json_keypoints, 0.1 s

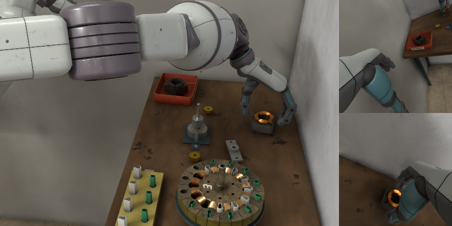R 1006 -191 50, 0 -1 -100, 70 -72 0, 75, tips 21 11 153, 29 106 155, 5 106 155. L 642 263 138, 0 0 -100, -100 0 0, 119, tips 21 14 152, 30 -130 154, 6 -130 154. Base. Camera 377 -862 652, 37 74 -56, 89 -45 0
{"right": {"points": [1006.6, -190.5, 170.1, 972.9, -157.3, 50.0, 1039.2, -225.5, 50.2], "thumb": [21.2, 10.6, 153.4], "index": [29.5, 105.8, 155.0], "middle": [5.5, 106.3, 154.8]}, "left": {"points": [642.4, 263.1, 258.0, 572.9, 263.1, 138.0, 711.9, 263.1, 138.0], "thumb": [21.3, 13.5, 151.9], "index": [29.9, -129.6, 153.6], "middle": [5.7, -130.1, 154.5]}, "base": [0.0, 0.0, 0.000]}

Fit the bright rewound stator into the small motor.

{"right": {"points": [1006.5, -190.6, 156.1, 972.7, -157.2, 36.0, 1039.4, -225.7, 36.2], "thumb": [21.0, 10.3, 153.3], "index": [29.5, 105.5, 155.0], "middle": [5.5, 106.1, 154.7]}, "left": {"points": [642.4, 263.2, 257.9, 572.9, 263.1, 137.9, 711.9, 263.2, 137.9]}, "base": [0.1, 0.1, 0.000]}
